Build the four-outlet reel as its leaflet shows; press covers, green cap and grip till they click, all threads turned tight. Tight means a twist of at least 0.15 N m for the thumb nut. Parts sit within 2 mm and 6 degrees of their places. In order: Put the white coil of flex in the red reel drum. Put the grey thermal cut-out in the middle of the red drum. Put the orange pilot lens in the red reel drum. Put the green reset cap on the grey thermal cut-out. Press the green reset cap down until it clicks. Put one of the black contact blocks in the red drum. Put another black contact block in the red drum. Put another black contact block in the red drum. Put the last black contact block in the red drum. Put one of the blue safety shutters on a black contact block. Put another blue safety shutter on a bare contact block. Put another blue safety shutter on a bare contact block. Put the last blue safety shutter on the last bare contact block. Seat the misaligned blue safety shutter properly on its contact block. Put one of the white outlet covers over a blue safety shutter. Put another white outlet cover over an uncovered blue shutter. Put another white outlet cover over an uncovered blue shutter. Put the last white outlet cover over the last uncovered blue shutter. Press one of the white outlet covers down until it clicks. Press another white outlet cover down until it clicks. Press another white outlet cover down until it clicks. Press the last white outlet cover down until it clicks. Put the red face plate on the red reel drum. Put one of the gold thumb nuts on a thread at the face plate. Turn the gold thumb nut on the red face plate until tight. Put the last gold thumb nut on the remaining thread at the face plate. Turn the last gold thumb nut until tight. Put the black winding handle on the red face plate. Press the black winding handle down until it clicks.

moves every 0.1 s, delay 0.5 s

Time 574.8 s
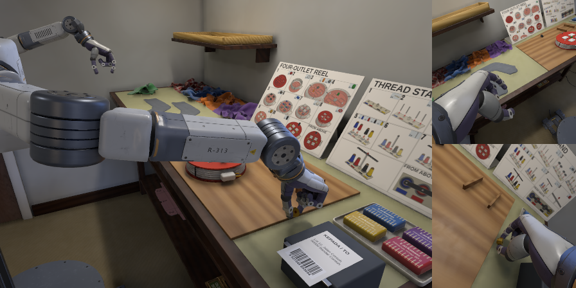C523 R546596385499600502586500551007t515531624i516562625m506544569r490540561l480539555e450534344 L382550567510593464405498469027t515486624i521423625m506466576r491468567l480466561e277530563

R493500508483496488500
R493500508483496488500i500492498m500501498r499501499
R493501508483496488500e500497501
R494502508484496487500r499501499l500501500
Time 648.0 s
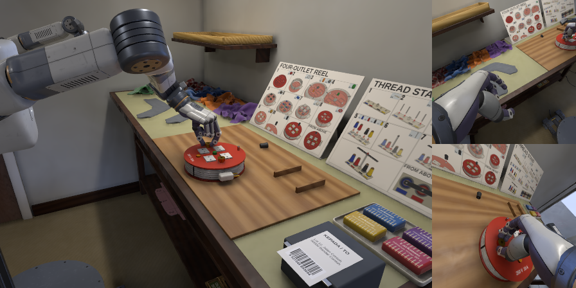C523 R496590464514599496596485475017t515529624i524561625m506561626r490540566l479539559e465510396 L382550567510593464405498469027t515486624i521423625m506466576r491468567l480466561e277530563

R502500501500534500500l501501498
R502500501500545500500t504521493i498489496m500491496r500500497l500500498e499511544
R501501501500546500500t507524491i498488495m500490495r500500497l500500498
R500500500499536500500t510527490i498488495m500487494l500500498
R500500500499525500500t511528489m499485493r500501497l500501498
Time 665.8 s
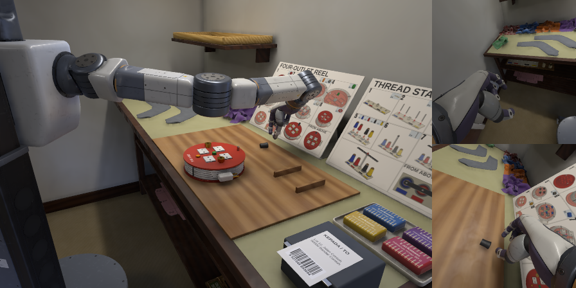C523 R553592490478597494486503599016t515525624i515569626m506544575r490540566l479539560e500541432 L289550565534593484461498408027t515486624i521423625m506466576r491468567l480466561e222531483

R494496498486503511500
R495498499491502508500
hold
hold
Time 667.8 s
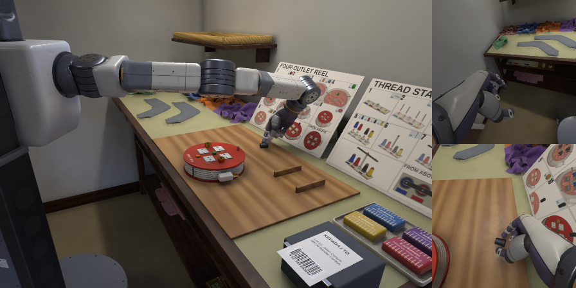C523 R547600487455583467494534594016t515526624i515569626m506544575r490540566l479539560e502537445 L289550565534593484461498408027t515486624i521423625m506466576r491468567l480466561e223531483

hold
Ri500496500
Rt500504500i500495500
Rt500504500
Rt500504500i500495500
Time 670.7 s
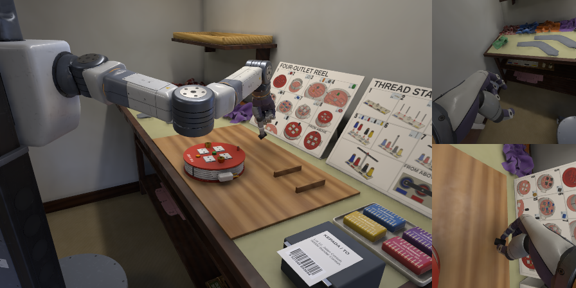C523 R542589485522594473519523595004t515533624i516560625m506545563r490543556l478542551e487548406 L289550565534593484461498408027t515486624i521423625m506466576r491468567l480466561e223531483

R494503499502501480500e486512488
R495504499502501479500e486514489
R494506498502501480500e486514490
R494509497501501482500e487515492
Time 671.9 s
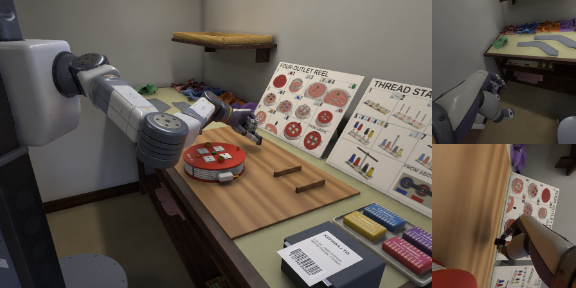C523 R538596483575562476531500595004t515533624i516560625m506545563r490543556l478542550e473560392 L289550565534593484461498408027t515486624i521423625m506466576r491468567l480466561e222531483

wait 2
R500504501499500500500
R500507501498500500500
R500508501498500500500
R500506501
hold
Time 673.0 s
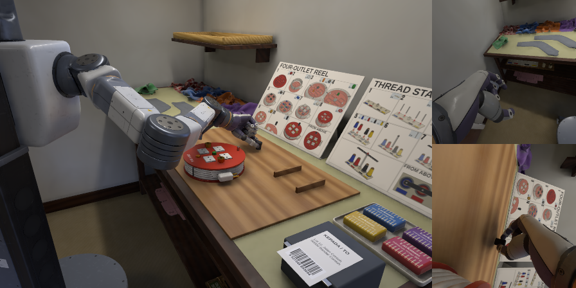C523 R538600483575561474531502595004t515533624i516560625m506545563r490543556l478542550e474560393 L289550565534593484461498408027t515486624i521423625m506466576r491468567l480466561e223531483

Rt501506498i501495498
Rt501500500i500499500
Rt500498500i500502500
Rt500496500i500504500
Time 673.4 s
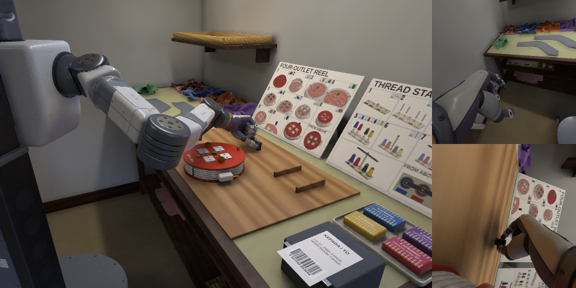C523 R538600483575561474531502595004t515533624i516560625m506545563r490543556l478542550e474560393 L289550565534593484461498408027t515486624i521423625m506466576r491468567l480466561e223531483

Rt500494500i500507500m500500502r500499502l500499501
Rm500501504r500500504l501497503
Ri499503500m500499504r500499504l500498504
Rt500499500m500498507r500497504l501498506
R500495500r500497504
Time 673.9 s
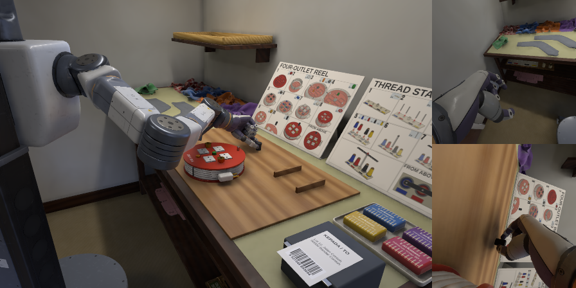C523 R538600483575561474531502595007t515531625i516561625m506545563r490543556l478542550e474560393 L289550565534593484461498408027t515486624i521423625m506466576r491468567l480466561e223531483

R500487500m500501504r500500503l501500504
R501481500500500503500m500500502r500501503
R504480499501500507500m500500502r500500502l500500502
R506483499503499512500m500500502r500500502e503488499
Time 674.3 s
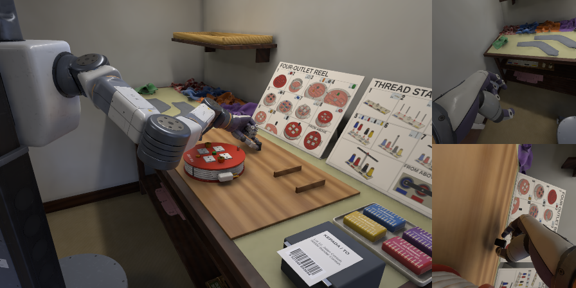C523 R538600483575561474531502595015t515526625i515568625m506545567r490542560l478540554e474560393 L289550565534593484461498408027t515486624i521423625m506466576r491468567l480466561e223531483

R507488499505499516500m500500502e503489500
R507493500506499518500r500500501e504490501
R508495500506498519500e505489501
R508496499506498520500
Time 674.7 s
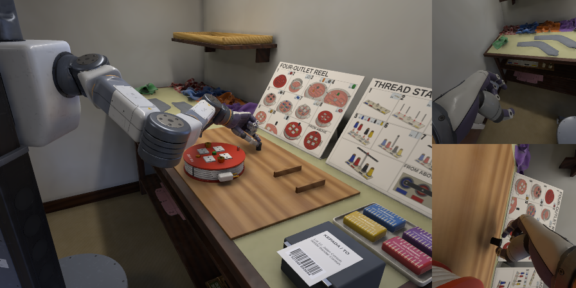C523 R538595483573563475531502595015t515526625i515568625m507544572r490541564l479539558e475557393 L289550565534593484461498408027t515486624i521423625m506466576r491468567l480466561e223531483

R508496499506498520500
R507497500506499520500
R507498500506499520500
R508498499506499520500e509503511
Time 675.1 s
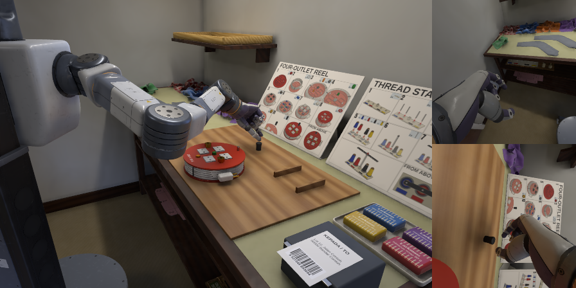C523 R540591483559578480529502596015t515526625i515568625m507543574r490541565l478539559e476553393 L289550565534593484461498408027t515486624i521423625m506466576r491468567l480466561e222531483

R509498499506498520500
R511498499506498520500
R513499500506498519500
R511499500504499515500
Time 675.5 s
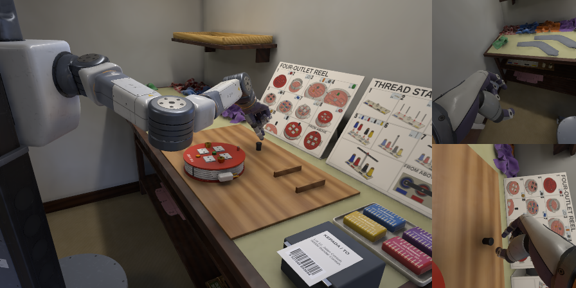C523 R542591483536592488526502596015t515526625i515568625m507543574r490541566l478539559e479549396 L289550565534593484461498408027t515486624i521423625m506466576r491468567l480466561e222531483

R506500500502500508500
R501500500
R499500500500500500500
hold
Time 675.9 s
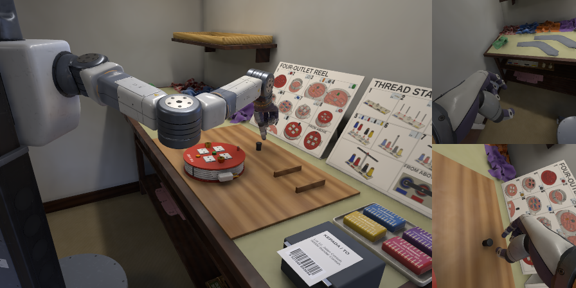C523 R545590483510599497523501597015t515526625i515568625m507543574r490541566l478539559e484550401 L289550565534593484461498408027t515486624i521423625m506466576r491468567l480466561e222531483

hold
hold
R495503499i500501500
R489506498
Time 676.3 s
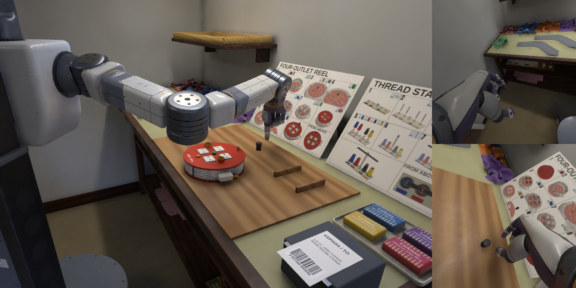C523 R547590483500600500523500597015t515526625i515568625m507543574r490541566l478539559e486550404 L289550565534593484461498408027t515486624i521423625m506466576r491468567l480466561e222531483

R484510498
R483512498
R487513498
R493514498
R498513500
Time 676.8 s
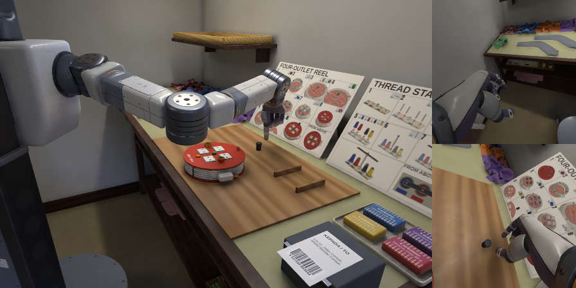C523 R545591483500600499523501597015t515526625i515568625m507543574r490541566l478539559e485551402 L289550565534593484461498408027t515486624i521423625m506466576r491468567l480466561e222531483

R500513500
R500508500
hold
hold
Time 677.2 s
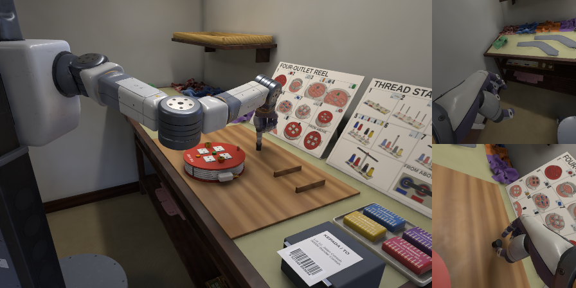C523 R540596482500600499523501597015t515526625i515568625m507543574r490541566l478539559e482552399 L289550565534593484461498408027t515486624i521423625m506466576r491468567l480466561e222531483

R500500500
hold
Rt500506500i500495500
hold
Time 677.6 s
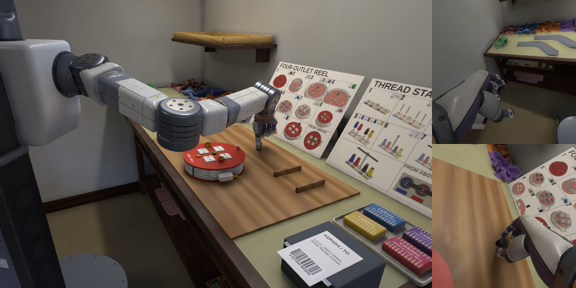C523 R540599482500600499523501597015t515526625i515568625m507543574r490541566l478539559e481552399 L289550565534593484461498408027t515486624i521423625m506466576r491468567l480466561e222531483

Rt500506500i500495500
Rt500505500i500495500
Rt500505500i500495500
Rt500502499i500498499
Rt501506498i501494498m500500499r500500499l501500499
Rt501510496i501490496m500500497r500500497l501500497
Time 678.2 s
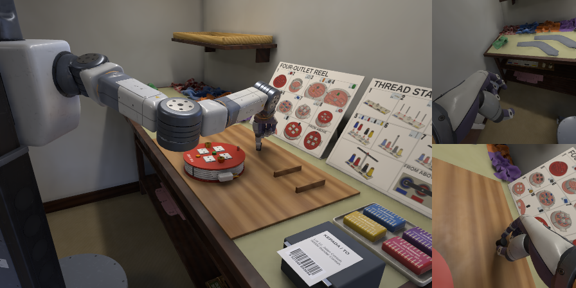C523 R540599482500600499523500597008t515531625i515564625m507543574r490541566l478539559e481552399 L289550565534593484461498408027t515486624i521423625m506466576r491468567l480466561e222531483

R500496500t502512496i502489497
R500488500t501511497m500500497r500500497e501500501
R500476500t501511497m500500497r500500497l501501497e501499501
R500465500m500500497
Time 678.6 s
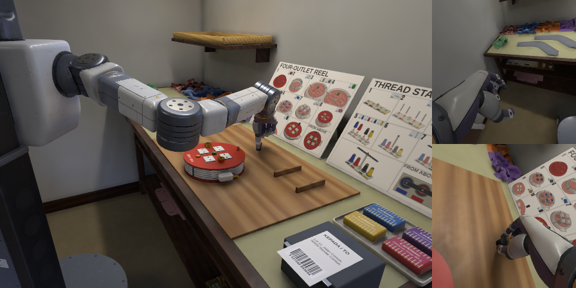C523 R540599482500600499523500597006t515532625i515563625m507543574r490541565l478539559e481552399 L289550565534593484461498408027t515486624i521423625m506466576r491468567l480466561e222531483

R494462493501501501500m500500497r500500497
R484466480500502501500m500500497r500501497l500500498
R475477467500503500500
R469488459500504500500m500500497r500501497l500500498e464509467
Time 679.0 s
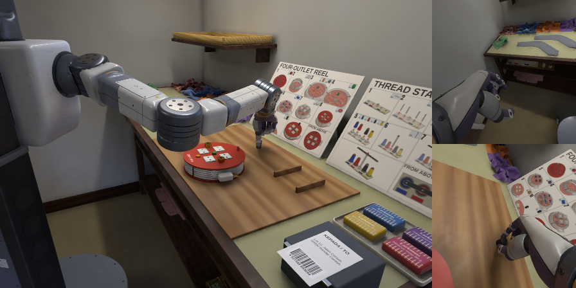C523 R540595482500600500523500597004t515534624i516562625m507544570r490540562l479539556e482552399 L289550565534593484461498408027t515486624i521423625m506466576r491468567l480466561e222531483

R467497457500504500500
R469500459500504501500m500500497r500501498l500501499
R474503467500503501500
R482506477500502501500
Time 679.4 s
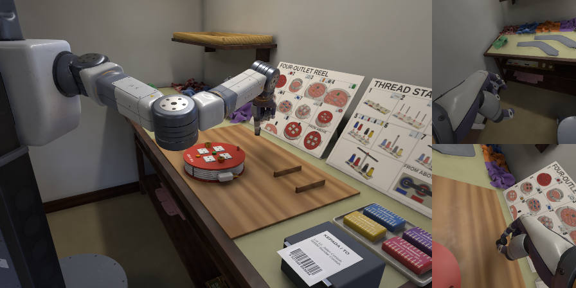C523 R535582476500600500525500597004t515534624i516562625m507544567r490541558l479540553e477550394 L289550565534593484461498408027t515486624i521423625m506466576r491468567l480466561e222530483

R490507487m500501499r499501499l500501499
hold
R499502499
hold
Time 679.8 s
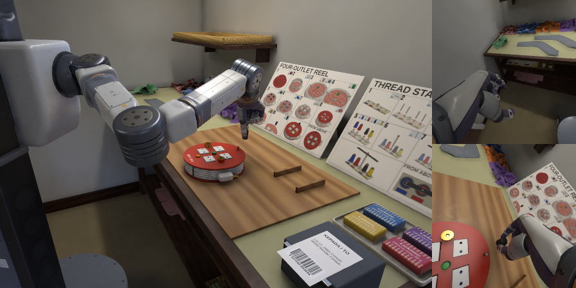C523 R523581460500600500530500595004t515534624i516562625m507544564r490542556l479541552e461554382 L289550565534593484461498408027t515486624i521423625m506466576r491468567l480466561e222531483

hold
R500500500500501500500
hold
hold
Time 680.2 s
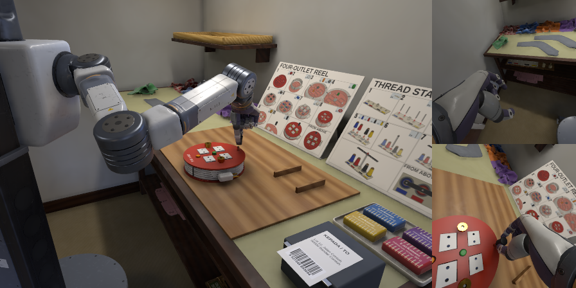C523 R520583457500600500531500595005t515534624i516562625m507545563r490543556l478542551e457555380 L289550565534593484461498408027t515486624i521423625m506466576r491468567l480466561e223531483

R499502499e498508501
R498504498e497513502
R498504499e498516504
R499503499e500516505
R500502500e501521508
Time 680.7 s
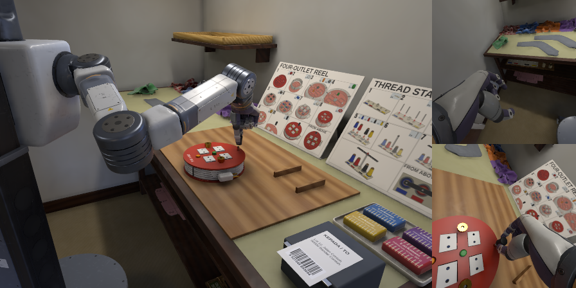C523 R520583457500600500532500595005t515534624i516562625m507545563r490543556l478542551e457555380 L289550565534593484461498408027t515486624i521423625m506466576r491468567l480466561e222531483

R500502500499500500500e502528512
R500503500e505549527
R500504500e508568546
R501504500e511575564
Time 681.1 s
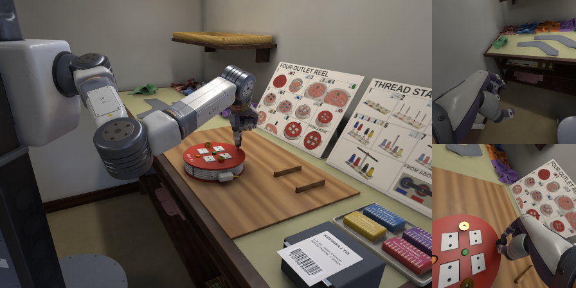C523 R519585457500600500532500595005t515534624i516562625m507545563r490543556l478542551e457560381 L289550565534593484461498408027t515486624i521423625m506466576r491468567l480466561e222531483

R500504501e513565575
R500504501e512547567
R499503500e510529552
R500502499e506513529
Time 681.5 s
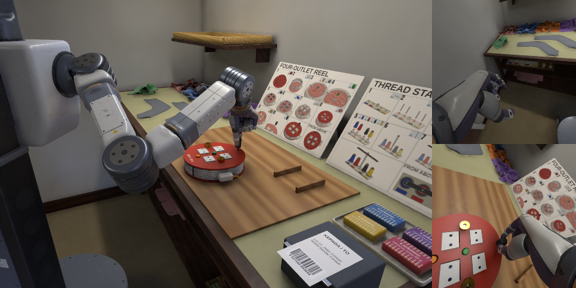C523 R519586456500600500532500595005t515534624i516562625m507545563r490543556l478542551e458578391 L289550565534593484461498408027t515486624i521423625m506466576r491468567l480466561e222531483

Rt502511497
R501501500
hold
hold
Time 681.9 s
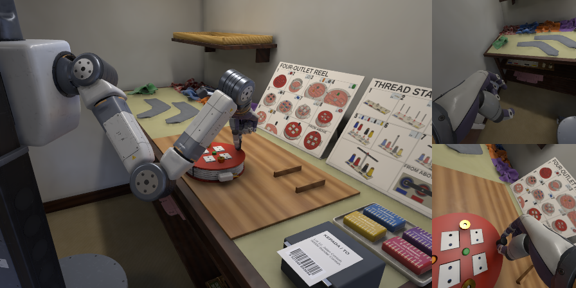C523 R519587457500600500532500595005t515534624i516562625m507545563r490543556l478542551e463598416 L289550565534593484461498408027t515486624i521423625m506466576r491468567l480466561e223531483

hold
hold
Rt501508498i501491497
Rt500503499i500497499
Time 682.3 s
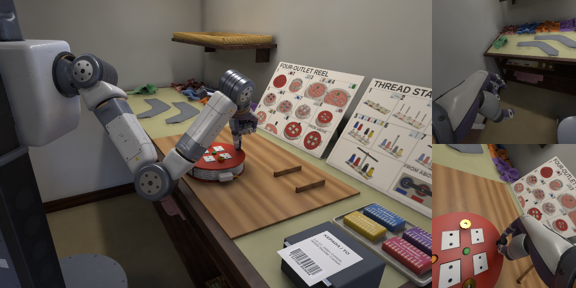C523 R519587456500600499532501595005t515534624i516562625m507545563r490543556l478542551e463598417 L289550565534593484461498408027t515486624i521423625m506466576r491468567l480466561e222531483

Rt500499500i500501500
Rt500497500i500503500
Rt500495500i500505500
Rt500493500i500506500m500499505r500499504l500499504
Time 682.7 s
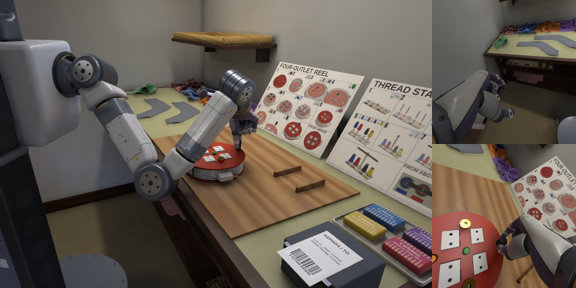C523 R519588456500600499532501595005t515534624i516562625m507545563r490543556l478542551e463598417 L289550565534593484461498408027t515486624i521423625m506466576r491468567l480466561e223531483

Ri500503500m500499506r500499503l500499503
Rt500497500m499500506r500498507l501498506
R500499500m499500506r500499504l500500503
R500495500m500500502l500500503
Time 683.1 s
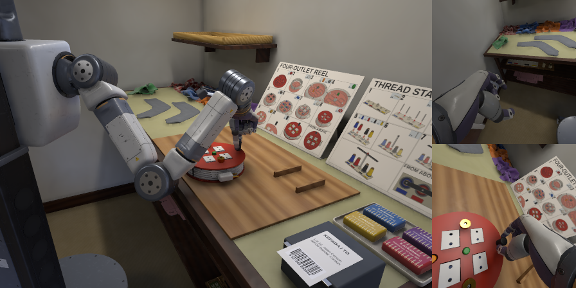C523 R519588456500600499532501595010t515531624i516565625m507545563r490543556l478542551e463598417 L289550565534593484461498408027t515486624i521423625m506466576r491468567l480466561e223531483

R500489500m500500502r500500502l500500502e505492493
R500482500m500500502r500500502e508486487
R500478499r500500502e509482483
R500480500m500500502r500500502l501500501e508483485
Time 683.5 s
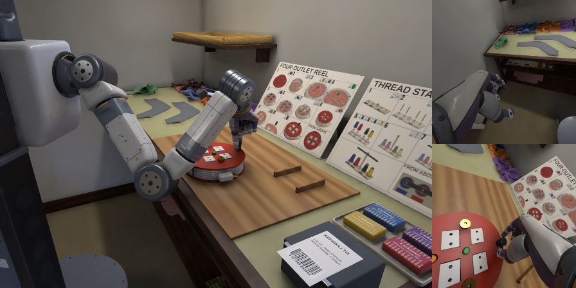C523 R519587456500600499532501595016t515525624i516569625m506544569r490541562l478540556e463598417 L289550565534593484461498408027t515486624i521423625m506466576r491468567l480466561e223531483

R500484500m500500502e506486488
R500491500e504492493
R500496500r500500501l500499501
hold
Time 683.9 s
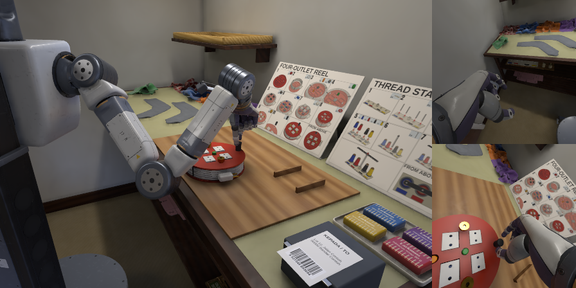C523 R519582456500600499532501595016t515525624i516569625m506544572r490541564l478540558e466594413 L289550565534593484461498408027t515486624i521423625m506466576r491468567l480466561e223531483

hold
hold
R506503501e499496494
R513505501501500500500e499490487
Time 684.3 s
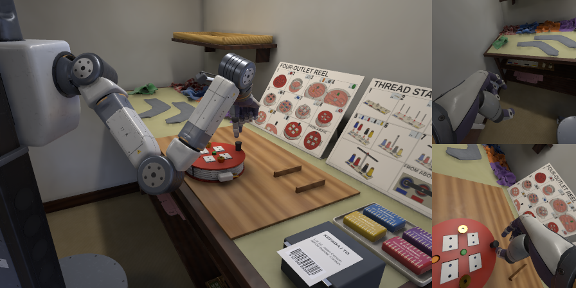C523 R519577456500600499532501595016t515525624i516569625m506543574r490541565l479539559e468590410 L289550565534593484461498408027t515486624i521423625m506466576r491468567l480466561e223531483

R518505502e501485484
R518504502e503484486
R512502502e502489491
hold
R501500500
